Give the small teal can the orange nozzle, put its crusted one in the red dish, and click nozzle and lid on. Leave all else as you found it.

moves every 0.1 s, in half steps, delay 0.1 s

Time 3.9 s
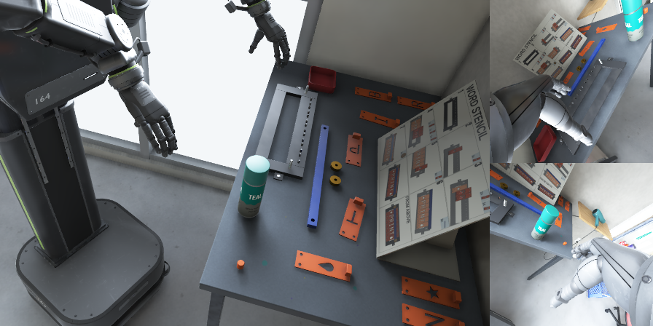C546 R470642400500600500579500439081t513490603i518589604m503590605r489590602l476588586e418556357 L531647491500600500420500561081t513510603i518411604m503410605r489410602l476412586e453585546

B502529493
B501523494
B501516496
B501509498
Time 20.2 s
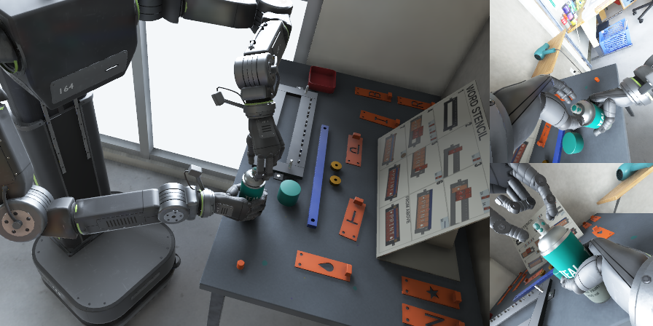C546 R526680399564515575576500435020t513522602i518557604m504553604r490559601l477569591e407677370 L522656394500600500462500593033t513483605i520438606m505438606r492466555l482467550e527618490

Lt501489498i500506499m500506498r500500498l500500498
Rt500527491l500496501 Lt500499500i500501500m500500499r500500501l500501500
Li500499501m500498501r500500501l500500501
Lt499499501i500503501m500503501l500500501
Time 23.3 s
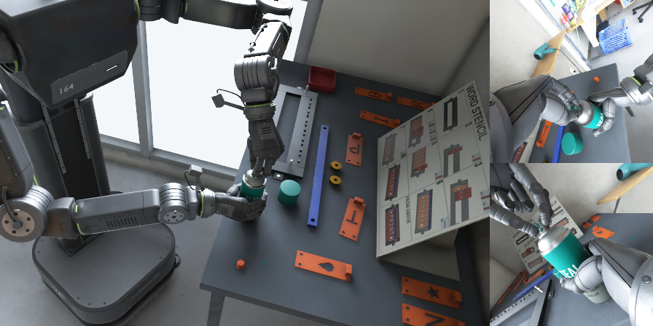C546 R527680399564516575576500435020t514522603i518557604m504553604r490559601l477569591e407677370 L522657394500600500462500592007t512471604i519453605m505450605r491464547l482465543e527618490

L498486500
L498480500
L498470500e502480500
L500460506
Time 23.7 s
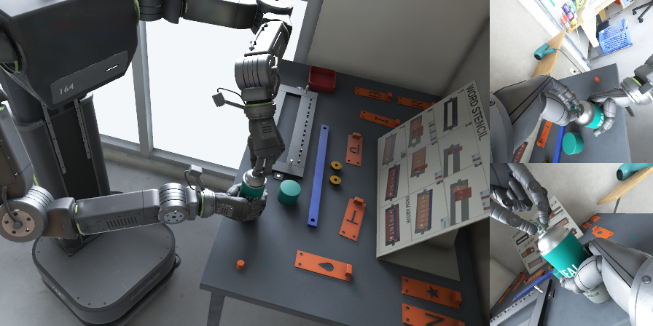C546 R527680399564516575576500435020t514522603i518557604m504553604r490559601l477568591e407677370 L523656394500600500462500592007t512471604i519453605m505450605r491464547l482465543e527617490

L511468532500496500500
Rl500497500 L523482559500492500500
L538500589500488500500
L547512609500484500500
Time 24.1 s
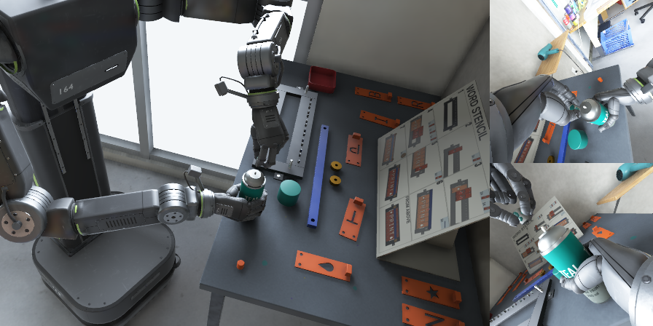C546 R526680399564515575576500435020t514522603i518557603m504553604r490559601l477568591e407678370 L524651398500600500460500592007t512471604i519453605m505450605r491464547l482465543e527614494

L551520621502482500500
L553522627502482500500
L553524629502482500500
L555524629502482500500
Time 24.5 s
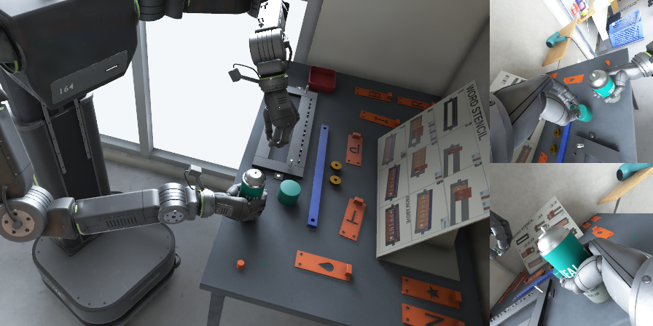C546 R526680399564516575576500435020t514522603i518557604m504553604r490559601l477569591e407677370 L533653416500600500452500588007t512471604i519453605m505450605r491464547l482465543e523615512

L555524627500482500500
L555524627500482500500
L555524627500482500500
L555522629502482500500i499509496r500499500
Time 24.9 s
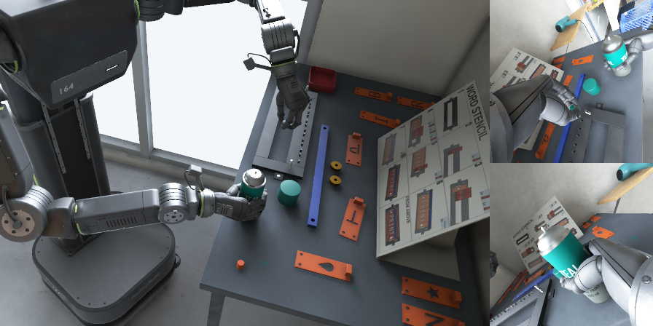C546 R526680399564516575576500435020t514522603i518557604m504553604r490559601l477569591e407677370 L542657437500600499444501583007t512471604i519453605m505450605r491464547l482465543e513614531

L555522629502482500500
L553522629502482500500
L555522629500482500500
L555524627500482500500e447488543
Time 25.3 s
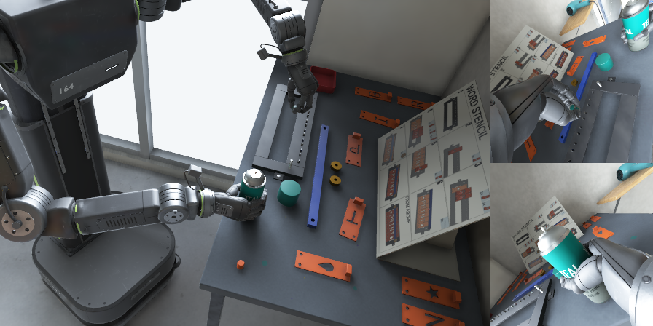C546 R526680399564516575576500435020t514522603i518557604m504553604r490559601l477569591e407677370 L551661458500600500436500576006t512471604i521454605m505450605r491464547l482465543e502611543

L555524629502482498500e453490535
L555522627502482498500e459494529
L555522629502482498500e465492523
L555522629500482500500e474498517
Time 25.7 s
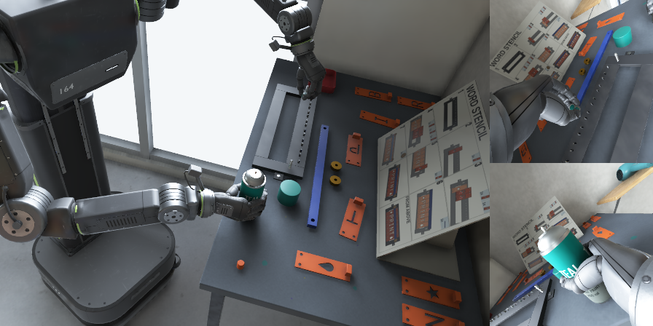C546 R526680399564516575576500435020t514522603i518557604m504553604r490559601l477569591e407678370 L561666479500600500428500570006t512471604i521454605m505450605r491464547l482465543e493609549

L555522629500482500500
L555522627500482500500
L553524629502482498500
L553522629502482498500
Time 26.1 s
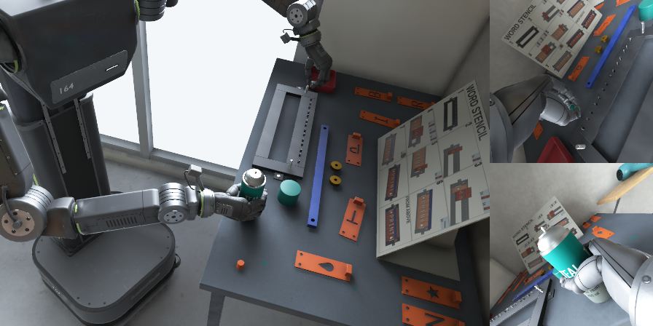C546 R526680399564516575576500435020t514522603i518557604m504553604r490559601l477569591e407677370 L570669500500600499422500562006t512471604i521454605m505450605r491464547l482465543e490608551

L553522627502482498500
L553522625502482500500
L551520617502482500500
L544522603502484498500
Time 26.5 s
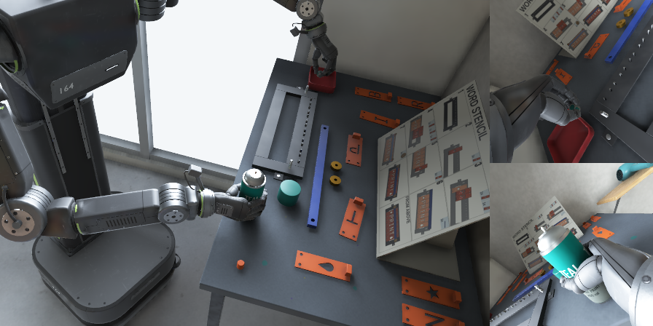C546 R526680399564516575576500435020t514522603i518557604m504553604r490559601l477569591e407677370 L579673521500600499416500554006t512471604i521454605m505450605r491464547l482465543e491609551

L534526575502488498500
L521532550
L511526524
Rt500527491i499486497r500494498l501497500 L502516510
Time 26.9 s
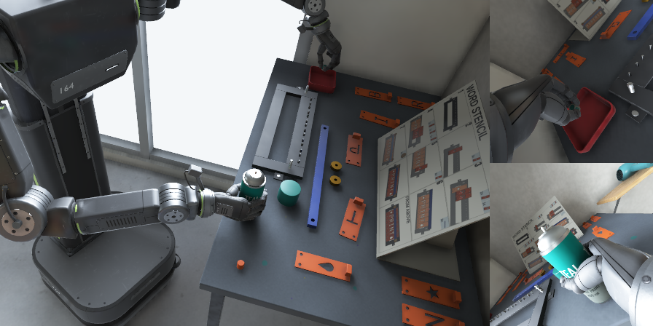C546 R526680399564516575576500435020t514522603i518557604m504553604r490559601l477569591e407677370 L585678536500600500412500548006t512471604i521454605m505450605r491464547l482465543e495611548

hold
hold
hold
hold
hold
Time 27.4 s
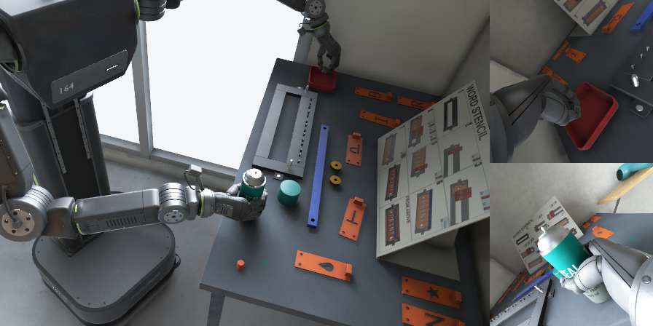C546 R526680399564516575576500435021t514522603i518557604m504553604r490559601l477568591e407677370 L586680537500600500412500548006t512471604i521454605m505450605r491464547l482465543e497612547

hold
L498498496
hold
Lt503479491i497508497m499512494
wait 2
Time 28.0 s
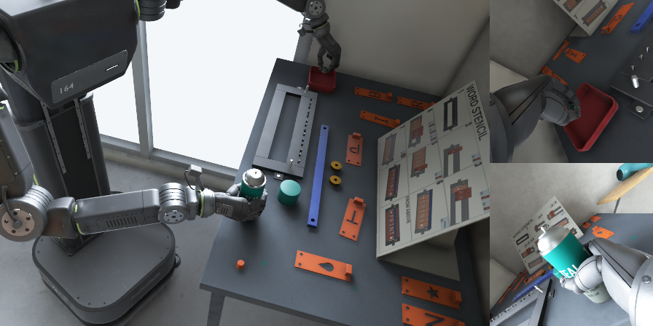C546 R526680399564516575576500435021t514522603i518557604m504553604r490559601l477568591e407677370 L586680537500600500412500548006t513471604i520454605m505450605r491464547l482465543e497612547

L500514500500498500500
L504530500
Ri499484496l500497501 L504542500
L502544500
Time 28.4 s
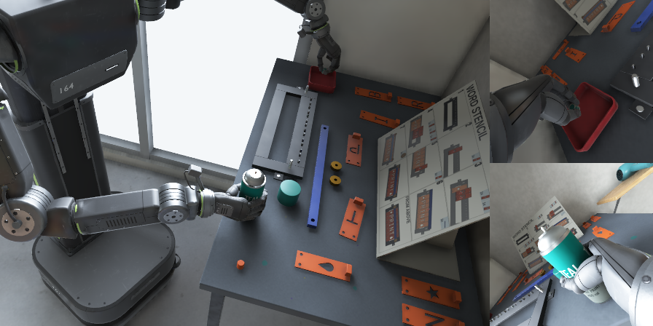C546 R526680399564516575576500435021t513522603i518557604m504553604r490559601l477569591e407677370 L587682536500600500412500547006t513470604i519452605m504450605r491464547l482465543e498612546

L500538500500500500500
L498530500
Rl500498500
L496508500
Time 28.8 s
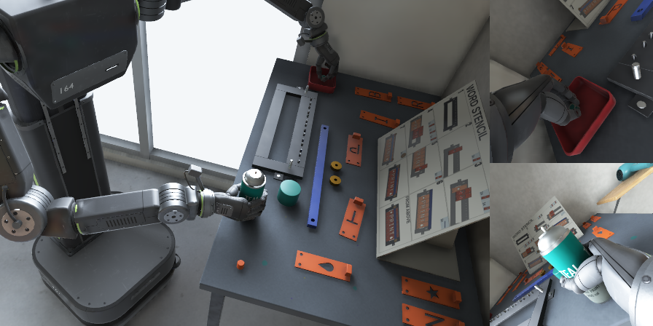C546 R526680399564516575576500435021t513522603i518557604m504553604r490559601l477569591e407677370 L587689537500600500412500547006t513470604i519452605m504450605r491464547l482465543e501614543

Lt501480491i498510496
hold
hold
Lt500485494i499508497m501509496
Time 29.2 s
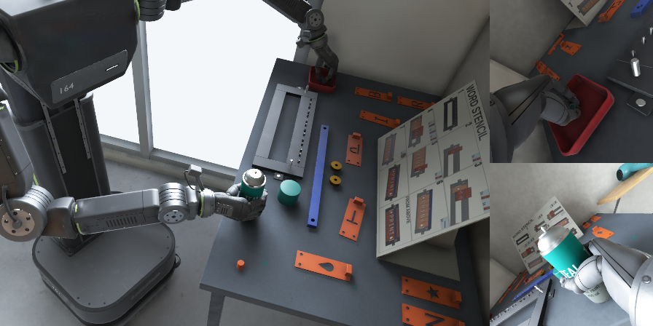C546 R526680399564516575576500435021t513522603i518557604m504553604r490559601l477569591e407677370 L587690537500600500412500547006t513470604i519452605m504450605r491464547l482465543e501614543

Lt500495499i500503500m500503499
Lt500501500i500499500m499500500
Li499499500m499499500
Lt500501500i499498500m500498500
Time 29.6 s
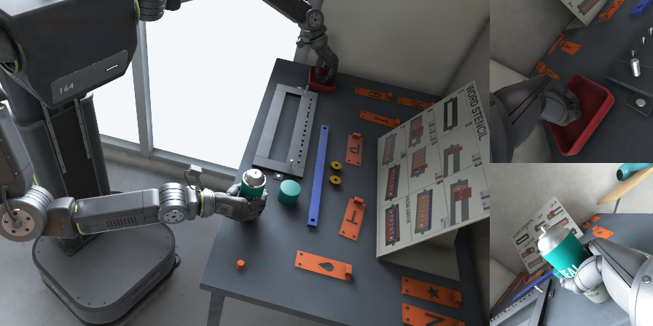C546 R526680399564516575576500435021t513522603i518557604m504553604r490559601l477569591e407677370 L587690537500600500412500547009t513472604i520452606m504449605r491464547l482465543e501614543

Lt500501500i500497500m500497500
Lt500504500i500493500m500495500r500501501l500500501
Lt500504500i500494499m501496500
Lm501498500r500502505l501502504
